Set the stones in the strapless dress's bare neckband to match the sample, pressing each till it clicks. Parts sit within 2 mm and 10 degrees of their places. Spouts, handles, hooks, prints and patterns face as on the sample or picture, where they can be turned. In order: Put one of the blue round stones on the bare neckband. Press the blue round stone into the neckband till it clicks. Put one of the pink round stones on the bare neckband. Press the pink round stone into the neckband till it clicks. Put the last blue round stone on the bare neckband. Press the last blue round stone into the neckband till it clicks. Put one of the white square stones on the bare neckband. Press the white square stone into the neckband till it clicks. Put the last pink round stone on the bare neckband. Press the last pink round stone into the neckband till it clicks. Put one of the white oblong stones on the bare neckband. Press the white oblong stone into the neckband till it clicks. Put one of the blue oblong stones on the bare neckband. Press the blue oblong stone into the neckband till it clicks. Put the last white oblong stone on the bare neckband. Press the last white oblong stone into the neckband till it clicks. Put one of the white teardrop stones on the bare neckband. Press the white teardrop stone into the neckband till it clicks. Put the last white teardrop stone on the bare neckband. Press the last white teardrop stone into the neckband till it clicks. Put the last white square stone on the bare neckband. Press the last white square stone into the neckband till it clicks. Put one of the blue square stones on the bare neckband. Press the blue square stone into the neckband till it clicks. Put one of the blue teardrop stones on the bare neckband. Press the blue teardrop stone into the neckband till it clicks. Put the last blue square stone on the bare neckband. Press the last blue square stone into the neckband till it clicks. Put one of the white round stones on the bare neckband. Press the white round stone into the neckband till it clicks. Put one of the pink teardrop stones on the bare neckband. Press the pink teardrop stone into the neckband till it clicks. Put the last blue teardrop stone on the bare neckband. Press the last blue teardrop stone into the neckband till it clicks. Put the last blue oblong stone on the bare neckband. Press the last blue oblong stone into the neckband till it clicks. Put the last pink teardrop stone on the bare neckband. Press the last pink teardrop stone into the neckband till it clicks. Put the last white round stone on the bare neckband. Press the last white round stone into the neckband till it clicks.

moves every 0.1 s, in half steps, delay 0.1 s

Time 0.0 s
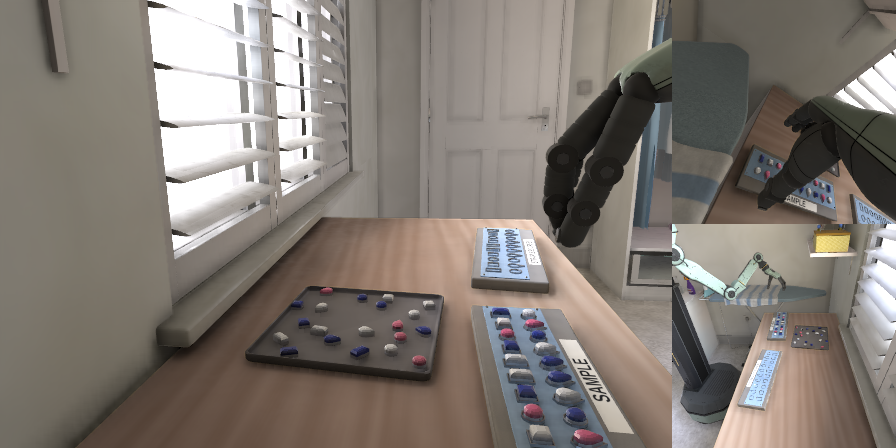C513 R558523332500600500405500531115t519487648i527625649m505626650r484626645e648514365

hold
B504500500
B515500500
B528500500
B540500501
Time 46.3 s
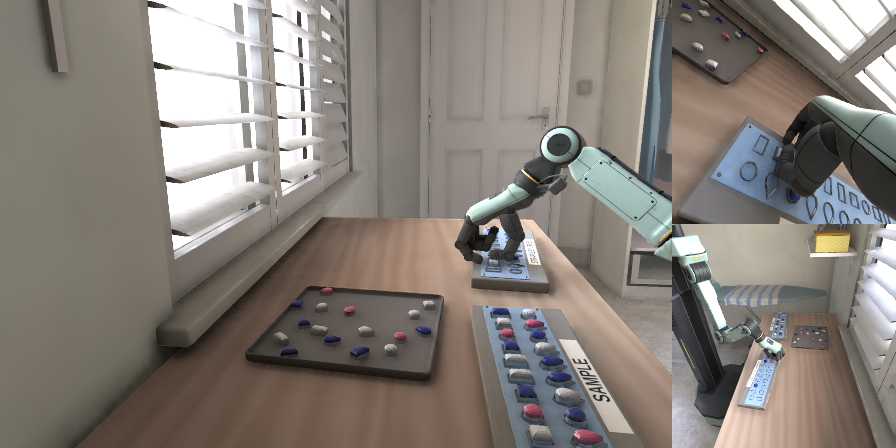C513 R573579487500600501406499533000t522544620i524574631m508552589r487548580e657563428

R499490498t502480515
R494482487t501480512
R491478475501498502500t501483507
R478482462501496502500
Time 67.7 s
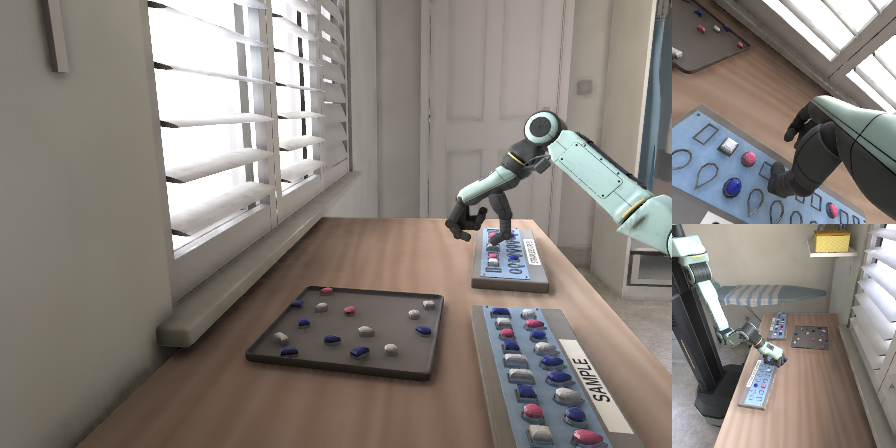C513 R572573504500600500404500528021t522525634i523579630m508552590r487548580e649558443

R429500425500492500500
R431500424498492501500
R429500425499490503500
R430500426501490502500
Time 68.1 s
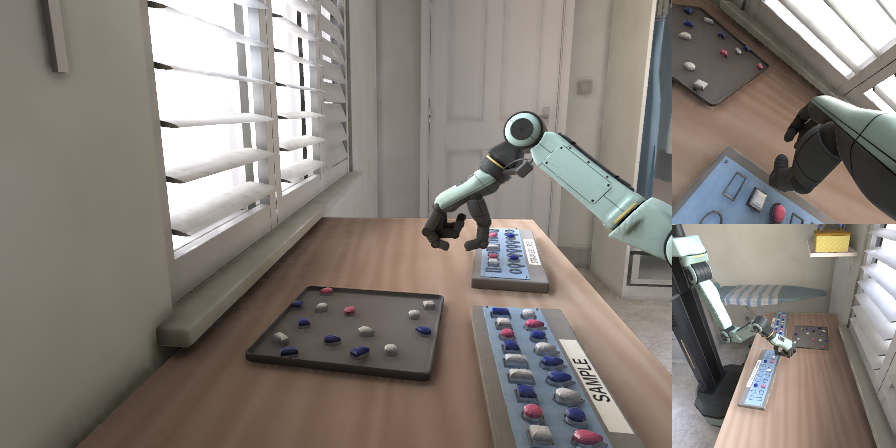C513 R557572488501600500402501522014t523533629i523579630m508552590r487548580e644558438

R430500426500492500500
R430500426498492501500
R430500426499490503500
R430500426499490503500
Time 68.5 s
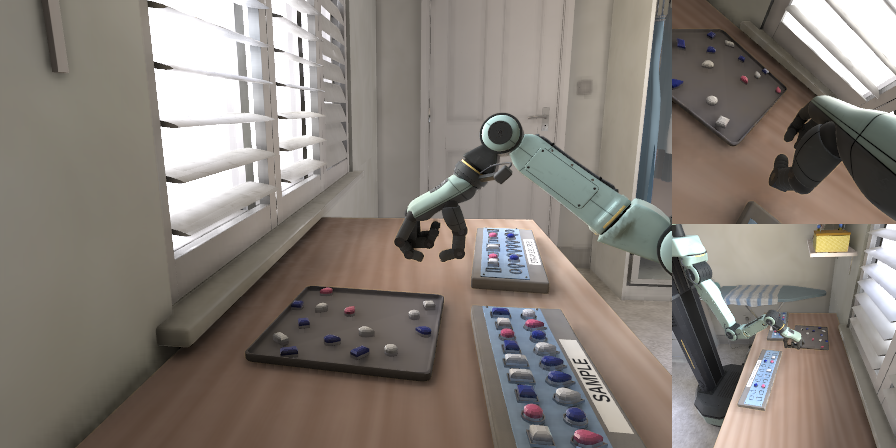C513 R539573469501600500401501514014t523533629i523579630m508552590r487548580e635556434

R430500426501492502500
R430500426500492500500
R431500426498492501500
R430500426499492503500
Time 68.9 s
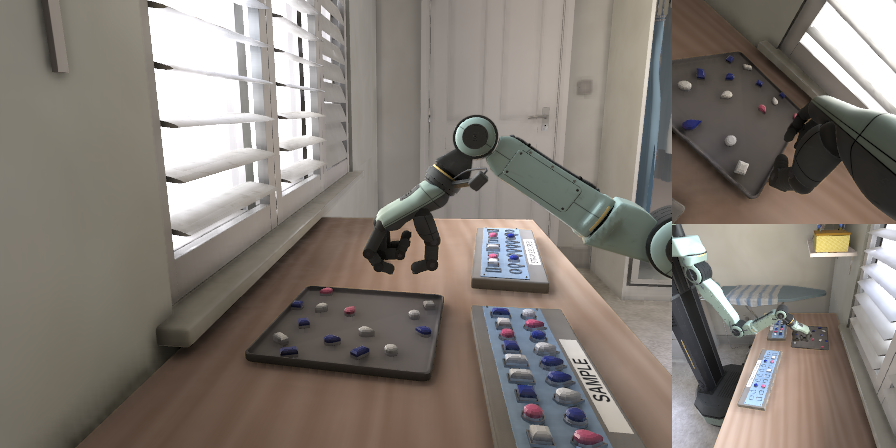C513 R523573453501600500400501508014t523533629i523579630m508552590r487548580e626553430

R430500426499492503500
R430498426501490502500
R431500426501490502500
R430500426499492503500
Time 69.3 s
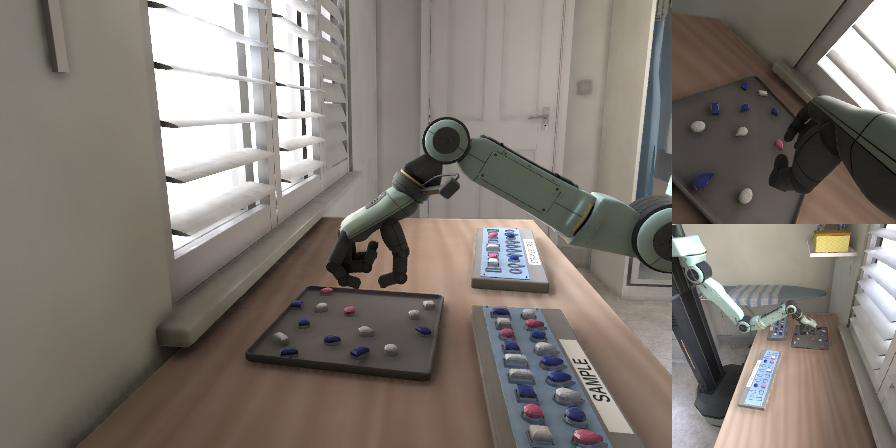C513 R508573436501600501400501501014t523533629i523579630m508552590r487548580e616548425

R430502426498492501500
R430504426500492500500
R433510429501492502500
R437514434499492503500
